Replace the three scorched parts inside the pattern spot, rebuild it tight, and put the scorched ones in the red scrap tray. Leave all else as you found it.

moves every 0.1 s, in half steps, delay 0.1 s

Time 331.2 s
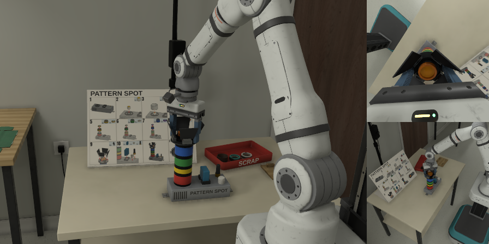C520 R507616529500600500415500553075e544502465

R500512500
R500502500
R500494500
R500492500
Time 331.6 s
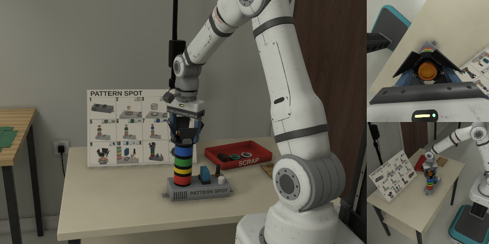C520 R506616529500600500415500553075e544502464

hold
hold
hold
R500500500500500500523
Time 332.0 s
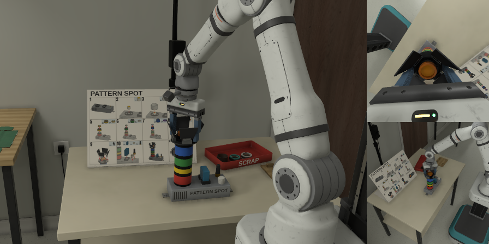C520 R506615529500600500415500553075e545502464

hold
hold
hold
hold
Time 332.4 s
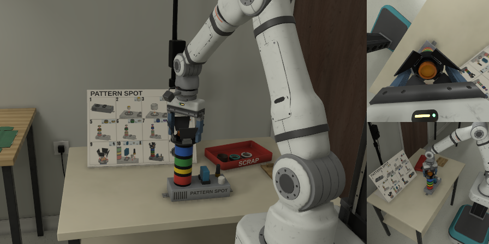C520 R506615529500600500415500553098e545502464

hold
R500502500
R500512500
R500524500
R500520500
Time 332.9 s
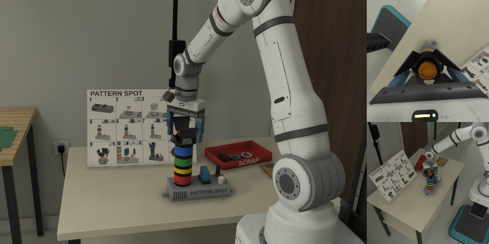C520 R507617529500600500415500553098e544503465

hold
hold
hold
hold
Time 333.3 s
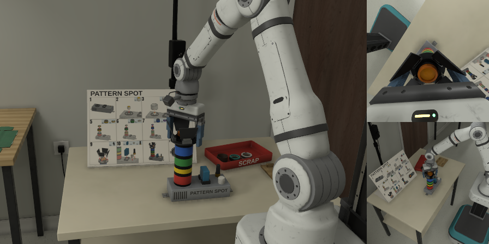C520 R506619529500600500415500553098e544503465

R500500500500498500460
R500500500500498500460
R500500500500500500460
R500500500500500500460
R500500500500500500460
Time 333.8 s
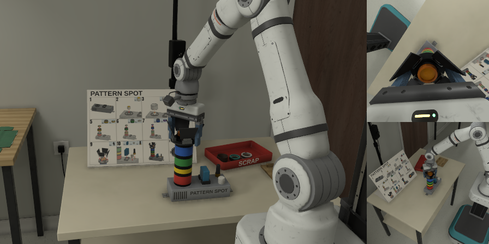C520 R506619529500600500415500553086e544503465

R500500500500500500490
R500498500500500500490
R500496500500500500490
R500494500
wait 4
R500494500500500500517
hold
hold
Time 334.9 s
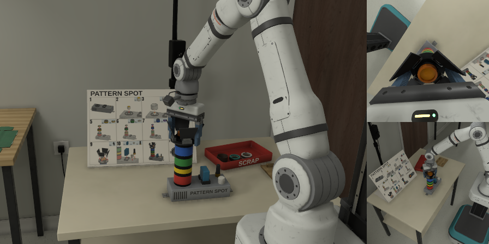C520 R506618529500600500415500553088e544503465

hold
hold
hold
R501488499
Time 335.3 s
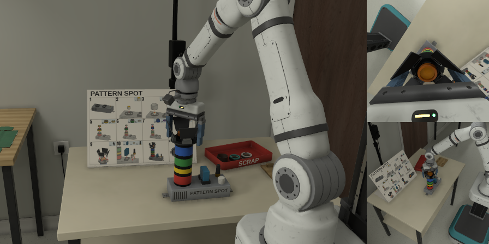C520 R506618529500600500415500553102e544503465

R501464499
R500436500
R500420500
R500418500
